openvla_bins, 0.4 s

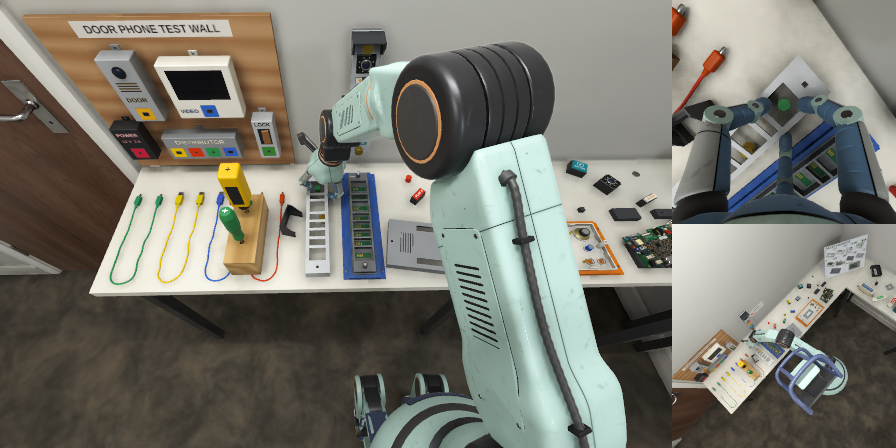R -44 -107 817, -22 32 92, 94 -19 29, 44, tips 0 -25 147, 23 13 147, -33 22 146. Base. Camera 682, 0 -52 -85

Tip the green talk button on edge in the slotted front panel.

128 128 128 128 128 128 58 128 130 127 124 126 127 135 124 127 128 128 128
